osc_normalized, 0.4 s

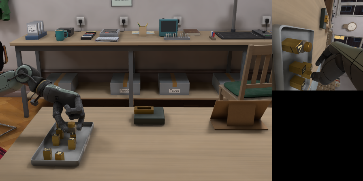R 572 -104 63, 30 -77 -57, 93 36 0, 13, tips 19 33 149, 21 78 150, 8 53 90, -13 48 80. Base. Camera 825 -1101 550, -3 94 -33, 100 3 -1

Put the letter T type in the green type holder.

[-0.006, 0.002, -0.126, 0.000, 0.000, -0.007, 0.77, 0.000, 0.000, 0.000, 0.000, 0.000, 0.000, 0.000, 0.000, 0.000, 0.000, 0.000, 0.000, 0.000, 0.000, 0.000]
